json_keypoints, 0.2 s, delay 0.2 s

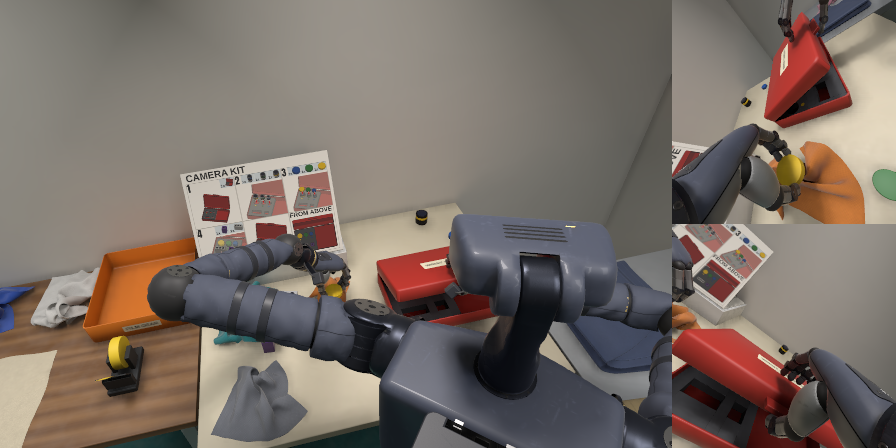R 446 168 154, 25 23 -94, 70 63 34, 59, tips 15 10 124, 21 84 125, 4 84 125, -13 85 121, -27 87 109. L 311 452 102, 0 1 -100, -90 43 1, 39, tips 16 -19 125, 24 -73 126, 6 -73 125, -10 -43 56, -22 -42 51. Base. Camera -319 5 977, 64 43 -64, 51 -86 -7
{"right": {"points": [416.3, 139.5, 266.6, 418.8, 142.6, 140.3, 474.2, 192.4, 167.5], "thumb": [15.2, 9.8, 123.7], "index": [21.0, 84.1, 125.4], "middle": [4.1, 84.3, 125.4], "ring": [-12.7, 84.6, 121.5], "little": [-27.4, 87.2, 109.0]}, "left": {"points": [311.5, 451.8, 221.9, 284.3, 465.0, 102.1, 337.6, 439.8, 101.7], "thumb": [15.8, -18.8, 124.9], "index": [24.1, -72.9, 125.5], "middle": [6.2, -72.5, 125.0], "ring": [-10.3, -43.1, 56.1], "little": [-21.9, -41.5, 51.1]}, "base": [0.0, 0.0, 0.000]}

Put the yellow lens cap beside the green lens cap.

{"right": {"points": [416.4, 139.6, 267.0, 419.2, 142.9, 140.8, 474.0, 192.1, 167.7], "thumb": [15.2, 10.9, 124.7], "index": [21.0, 84.3, 125.4], "middle": [4.1, 84.5, 125.4], "ring": [-12.7, 84.8, 121.5], "little": [-27.2, 86.7, 109.0]}, "left": {"points": [236.1, 448.9, 210.6, 219.3, 464.2, 90.8, 252.7, 435.3, 90.5], "thumb": [16.9, -31.1, 123.2], "index": [23.4, -67.1, 124.4], "middle": [6.1, -67.3, 124.0], "ring": [-10.7, -42.7, 55.8], "little": [-21.4, -41.5, 51.0]}}
